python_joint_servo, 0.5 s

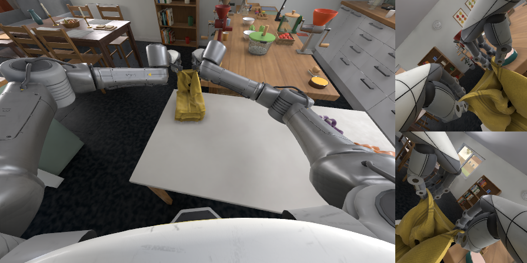R joints 64 32 -55 83 25 -56 45, 853 -68 1028, 40 1 -92, 86 34 37, 0, tips 18 47 133, 26 60 136, 7 60 136, -11 54 131. L joints 83 40 -88 84 29 -44 74, 851 48 1028, 40 0 -92, -86 33 -38, 0, tips 18 -47 132, 24 -61 135, 6 -59 135, -11 -57 131. Torso joints 720. Base. Camera 132 -7 1410, 60 -5 -80, -9 -100 0
right.servo_j([1.122, 0.558, -0.951, 1.444, 0.434, -0.975, 0.786])
right.gripper.move(0.000)
right.move_thumb(0.018, 0.047, 0.133)
right.move_index(0.026, 0.060, 0.136)
right.move_middle(0.007, 0.060, 0.136)
right.move_ring(-0.011, 0.054, 0.131)
left.servo_j([1.440, 0.689, -1.529, 1.458, 0.498, -0.774, 1.286])
left.gripper.move(0.000)
left.move_thumb(0.018, -0.047, 0.132)
left.move_index(0.024, -0.061, 0.135)
left.move_middle(0.006, -0.059, 0.135)
left.move_ring(-0.011, -0.057, 0.131)
torso.move(0.720)
base.move(0.000, 0.000, 0.000)

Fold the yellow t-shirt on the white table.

right.servo_j([0.998, 0.582, -0.950, 1.604, 0.279, -1.015, 0.866])
right.move_thumb(0.019, 0.063, 0.126)
right.move_index(0.023, 0.048, 0.131)
right.move_middle(0.006, 0.054, 0.133)
left.servo_j([1.353, 0.726, -1.523, 1.606, 0.318, -0.865, 1.400])
left.move_thumb(0.019, -0.060, 0.126)
left.move_index(0.023, -0.050, 0.131)
left.move_middle(0.006, -0.056, 0.132)
torso.move(0.722)
